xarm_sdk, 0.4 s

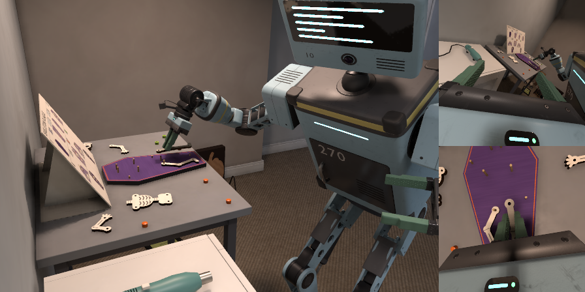R 384 -573 69, 49 -8 -87, -16 -99 0, 12. L 388 256 242, 43 -90 -7, -88 -44 19, 110. Base. Camera 1034 513 598, -59 -71 -39, -77 63 2
right.set_servo_cartesian([383.5, -572.5, 69.4, 179.7, -30.0, -8.9])
right.set_gripper_position(96)
left.set_servo_cartesian([388.2, 256.1, 241.8, 110.1, -78.3, 6.0])
left.set_gripper_position(850)
base.move(0.0, 0.0, 0.0)

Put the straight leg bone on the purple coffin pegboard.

right.set_servo_cartesian([383.0, -566.4, 64.6, 180.0, -29.8, -7.9])
right.set_gripper_position(3)
base.move(-0.1, -0.1, 0.0)
